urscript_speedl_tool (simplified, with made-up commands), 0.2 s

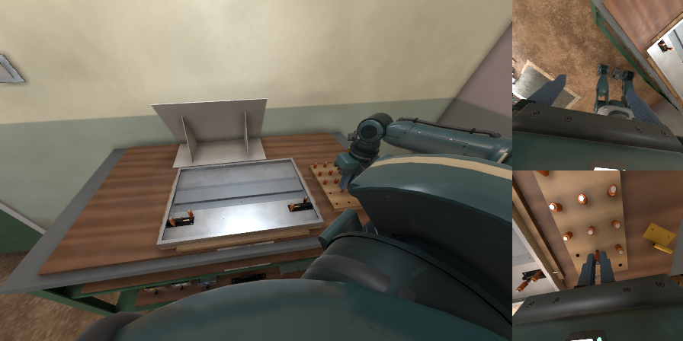R 296 413 389, 0 100 0, 99 0 14, 10. L -384 114 -4, 0 100 0, 78 0 63, 110. Base. Head -39 42. Camera 486, 0 67 74, 100 0 0

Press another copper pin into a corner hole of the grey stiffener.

right: speedl(in_tool([0.004, -0.045, -0.129, 0.00, 0.00, 0.00]), a=5)
right: rq_move(254)
left: speedl(in_tool([0.000, 0.000, 0.000, 0.00, 0.00, 0.00]), a=5)
left: rq_move(0)
set_base([0.000, 0.000, 0.00])
set_head([0.00, 0.00])
